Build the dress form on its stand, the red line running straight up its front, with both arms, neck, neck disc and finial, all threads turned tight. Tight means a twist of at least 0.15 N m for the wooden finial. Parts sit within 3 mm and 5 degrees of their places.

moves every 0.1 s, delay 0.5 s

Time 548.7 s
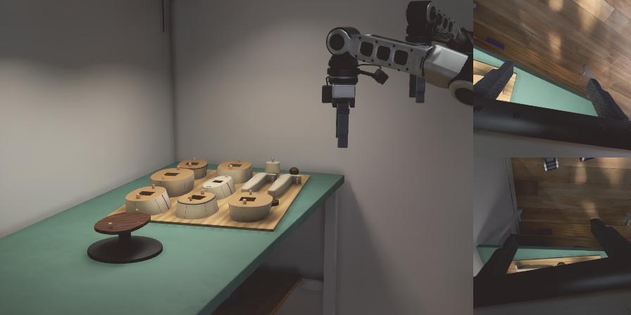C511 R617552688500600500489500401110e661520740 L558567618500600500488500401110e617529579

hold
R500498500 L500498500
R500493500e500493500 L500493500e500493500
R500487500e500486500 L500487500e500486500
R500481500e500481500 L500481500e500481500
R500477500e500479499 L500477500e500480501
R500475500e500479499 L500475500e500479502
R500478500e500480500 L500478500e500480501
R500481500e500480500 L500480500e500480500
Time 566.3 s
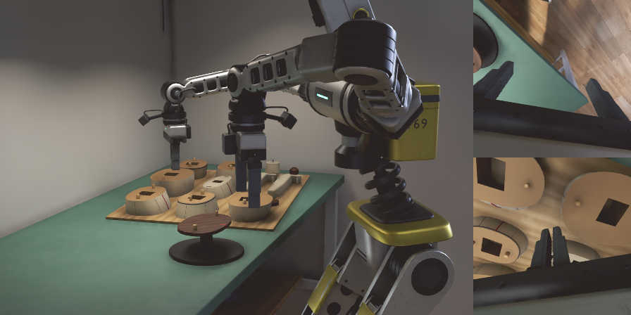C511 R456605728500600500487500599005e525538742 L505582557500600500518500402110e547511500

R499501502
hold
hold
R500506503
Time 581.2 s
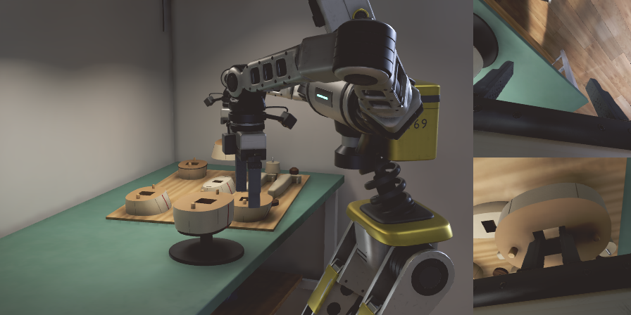C511 R497599765500600501527499596022e566555745 L505582557500600500518500402110e547511500

R495495446499502500500e487496503
R495494446e482494504
R495495446499501500500e477494504
R494494447499501500500
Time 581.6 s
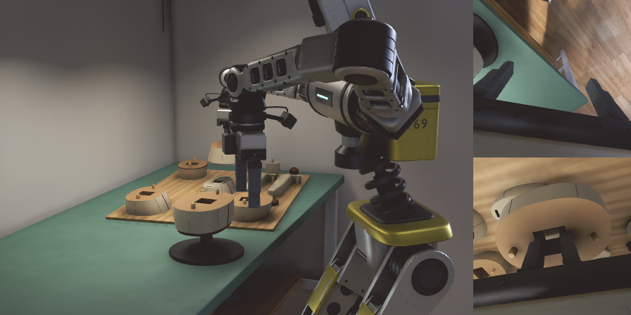C511 R495597741500600501529499596022e566553745 L505582557500600500518500402110e547512500

R495495446499501500500
R495495446499501500500
R495494447499501500500
R494494447499501500500
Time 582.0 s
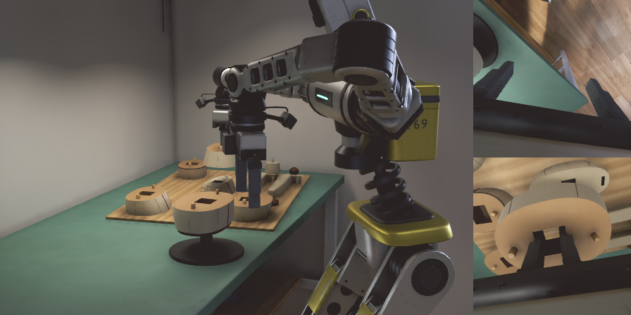C511 R493594718500600501531499595022e558551746 L505582557500600500518500402110e547512500

R494494446499501500500
R495494446499501500500
R495495446499502500500e445473471
R494495446
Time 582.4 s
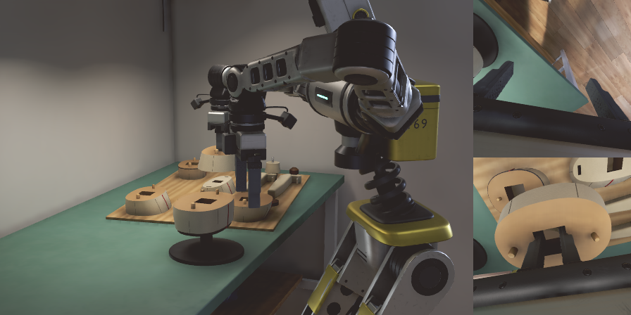C511 R491592697500600501532499595022e546546747 L505582557500600500518500402110e547511500

R493495447500501500500
R494497446499501500500
R494499445499501500500
R495499446499501500500e464487448
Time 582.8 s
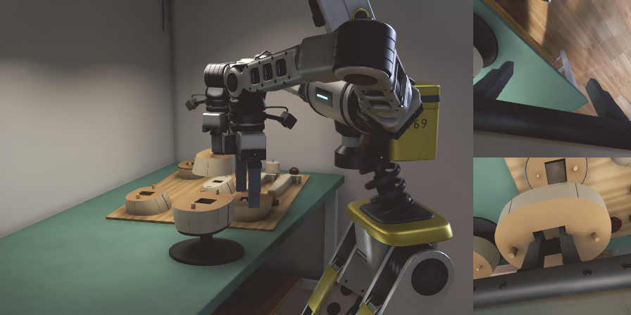C511 R489590671500600500534500594022e516533738 L505582557500600500518500402110e547511500

R494499446499502500500e470488448
R494500447e475493447
R495501449e480497449
R495501454499501501500e486498454
